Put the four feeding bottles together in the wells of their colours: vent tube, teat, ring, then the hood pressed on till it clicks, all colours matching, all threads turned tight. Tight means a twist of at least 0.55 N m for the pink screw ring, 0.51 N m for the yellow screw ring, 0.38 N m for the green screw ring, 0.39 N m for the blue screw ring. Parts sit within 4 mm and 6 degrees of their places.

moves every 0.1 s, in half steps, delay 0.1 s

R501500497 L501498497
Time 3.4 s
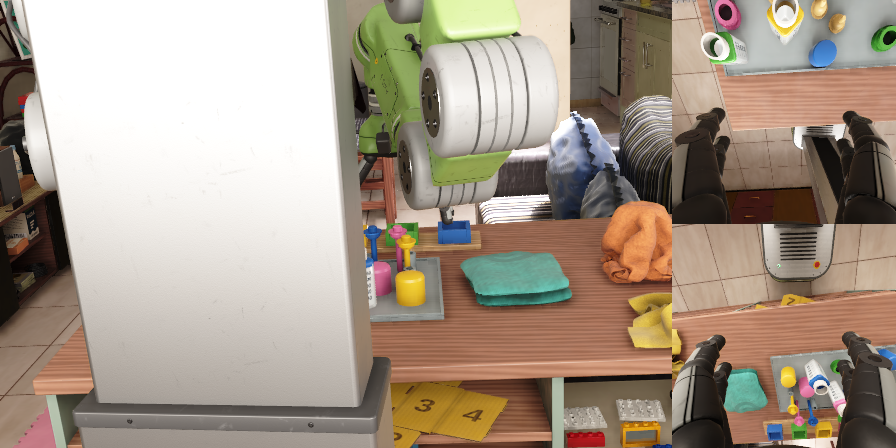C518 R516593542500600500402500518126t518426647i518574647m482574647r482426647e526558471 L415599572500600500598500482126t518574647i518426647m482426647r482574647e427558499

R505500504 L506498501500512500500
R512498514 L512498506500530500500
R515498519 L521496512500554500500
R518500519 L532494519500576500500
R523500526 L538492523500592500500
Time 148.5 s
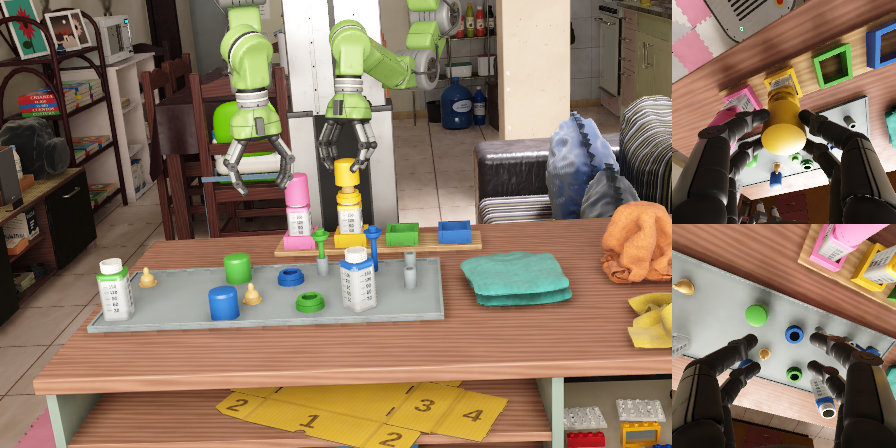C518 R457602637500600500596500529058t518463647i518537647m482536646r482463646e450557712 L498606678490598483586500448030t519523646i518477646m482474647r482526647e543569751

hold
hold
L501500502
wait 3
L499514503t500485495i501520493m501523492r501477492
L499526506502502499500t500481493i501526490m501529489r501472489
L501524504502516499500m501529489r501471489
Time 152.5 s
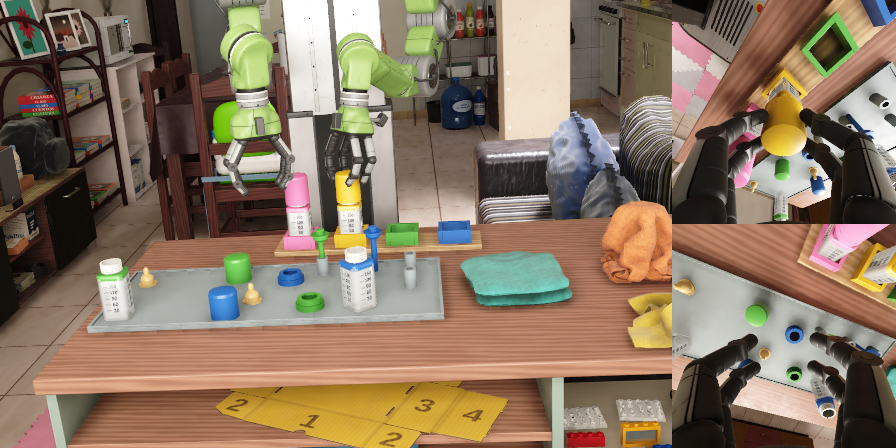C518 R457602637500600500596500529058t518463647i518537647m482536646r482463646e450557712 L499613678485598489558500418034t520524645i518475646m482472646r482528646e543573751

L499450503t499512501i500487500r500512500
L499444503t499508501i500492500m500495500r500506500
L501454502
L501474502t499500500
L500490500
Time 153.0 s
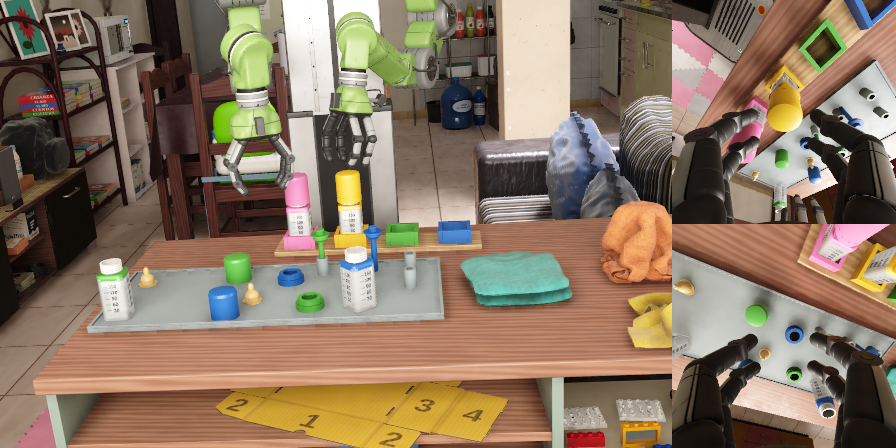C518 R457602637500600500596500529058t518463647i518537647m482536646r482463646e450557712 L499602678485598489559500419057t519536647i518463646m482463647r482537647e542568749

hold
L499498503
hold
B500500506
B500500520
L501500502 B500500536
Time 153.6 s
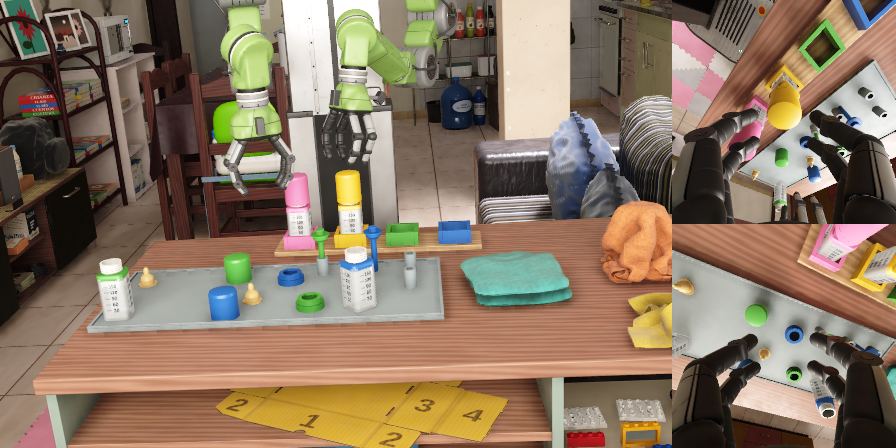C518 R458602637500600500596500529058t518463647i518537647m482536646r482463646e450557711 L499601678485598489559500419057t518536646i518463646m482463647r482537647e542568749

B500500550
B500499561
B500498569
B500496572
B500495569
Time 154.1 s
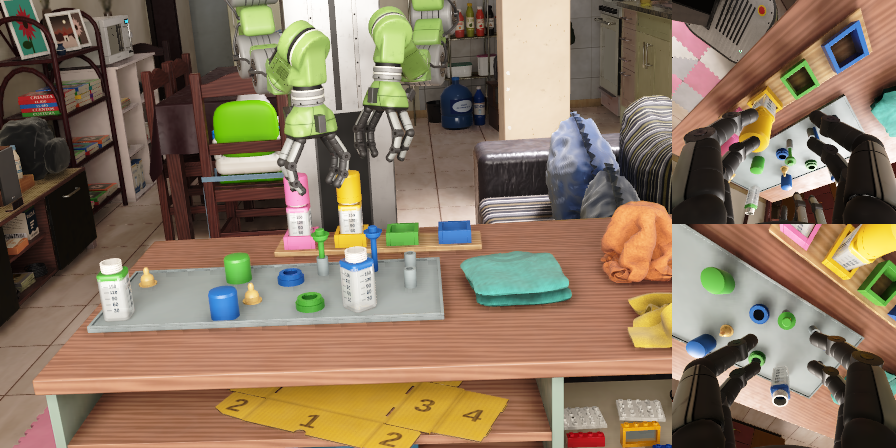C518 R488603631499600500588500547058t518463647i518537647m482536646r482463646e463557705 L520602679486598486573501432057t518536646i518463646m482463647r482537647e547568759

B498496560
B498499548
B498499536
B497498523
R497504502
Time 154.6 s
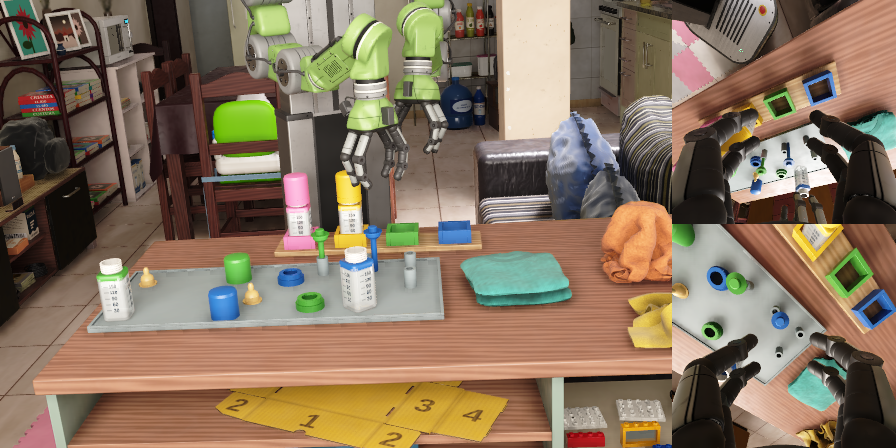C518 R514602632500600500578500563058t518463647i518537647m482536646r482463646e475558702 L536601686490598484585500447057t518536646i518463646m482463647r482537647e549567770

hold
hold
hold
hold
hold
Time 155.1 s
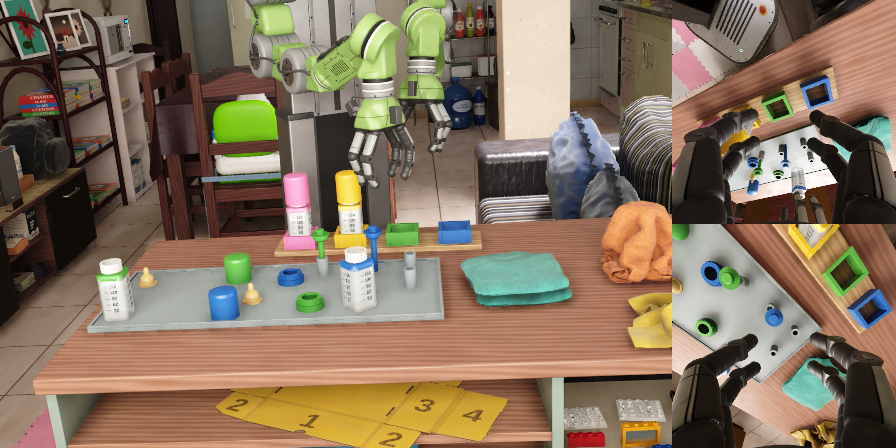C518 R515602633500600500577500564057t518463647i518537647m482536646r482463646e476558702 L537601687490598483585500448057t518536646i518463646m482463647r482537647e549567770

hold
hold
hold
R491500504 L492500503 B500500500
hold
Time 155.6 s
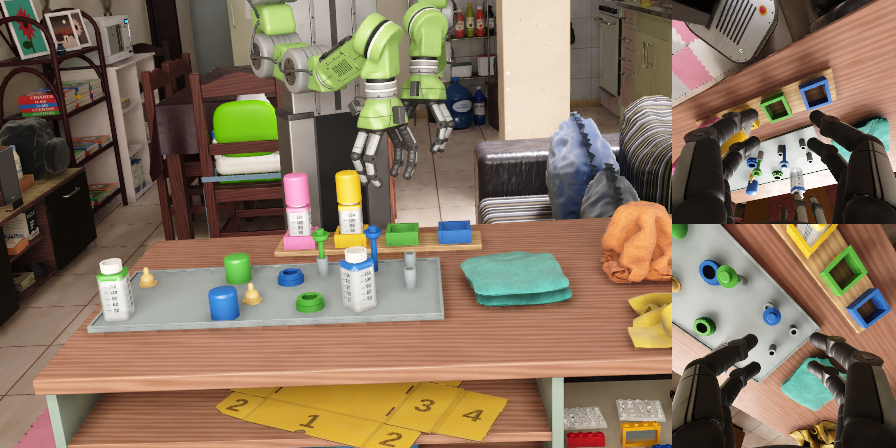C518 R517602633500600500577500564057t518463647i518537647m482536646r482463646e476558702 L538601687490598484586500449057t518536646i518463646m482463647r482537647e549567771

hold
hold
hold
hold
R484502484t500505500i500495500m500496500r500505500 L518498497504480502500
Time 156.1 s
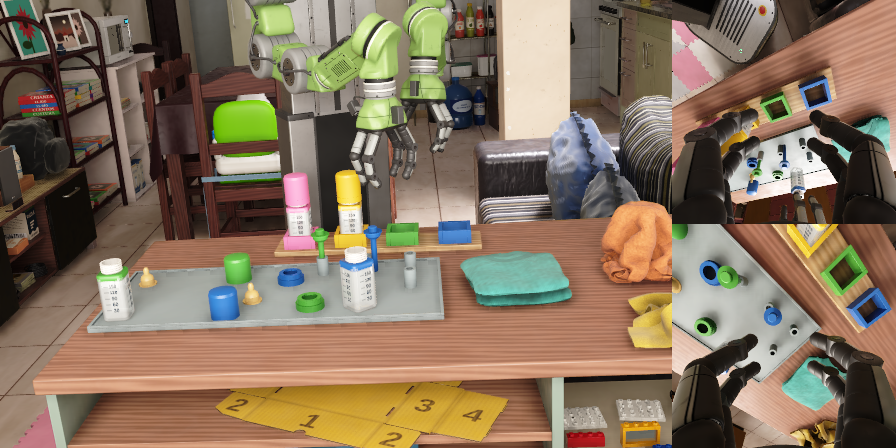C518 R516602633500600500577500564057t518463647i518537647m482536646r482463646e477558702 L539601687490598484586500448057t518536646i518463646m482463647r482537647e550567771

R474506459500502500500 L545498491508458504500
R466522429t500501500i500499500m500500501r500501500e524488454 L577502485511434505500e508496458
R458540407500504500500t500506499i500492499m500491499r500508499e521486449 L602508486515414504500e514500447
R453548396t500501500i500498500m500498500r500502500 L616510493516402506500
R452546395500504500500t500505499i500493499m500494499r500506499 L619508503515398504500
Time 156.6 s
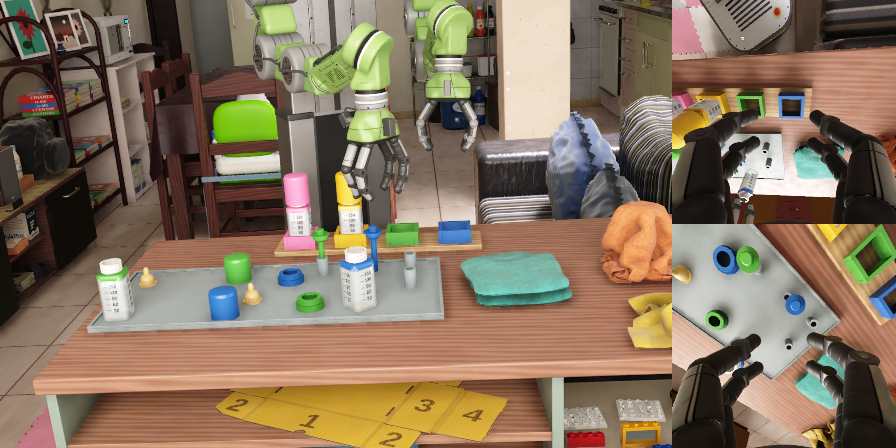C518 R510607619500600500578500563049t518467647i518533647m482533647r482467646e477556692 L555601684493599488600507493057t518536646i518463646m482463647r482537647e550565766

R455544403499504498500t500498500i500502500m500502500r500498500 L619510517514398500500
R459540416497504499500 L617510529513400498500
R469526444m500503501r500497501 L609510539512404496500
R479514473r500499501 L596510543511414495500
R488506494 L567504534507438495500
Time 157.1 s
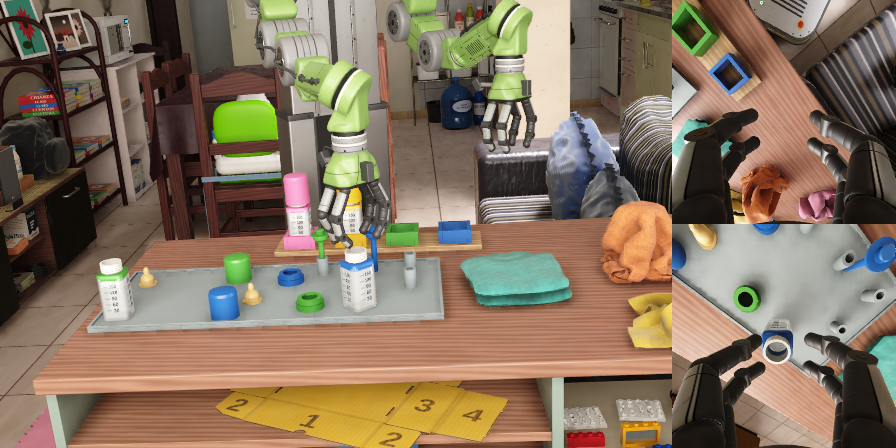C518 R500618593500600502580499560047t518468646i518531646m482531646r482469646e476548669 L588604687497600497565504576057t518536646i518463646m482463647r482537647e556559761

L540486516500462493500
L518476502497482492500
hold
L500470490
hold
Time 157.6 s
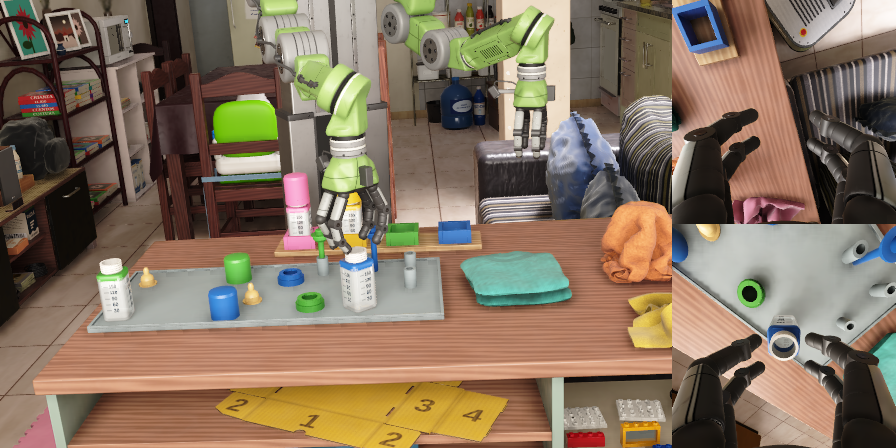C518 R500618591500600500580500560047t518468646i518532646m482532647r482468647e476547668 L598609694498600504536497593057t518536646i518463646m482463647r482537647e557559761

hold
L503470491492500496500
hold
hold
R495508513t500502500i500498500m500497500r500503500e521476481 L500474493e523506470
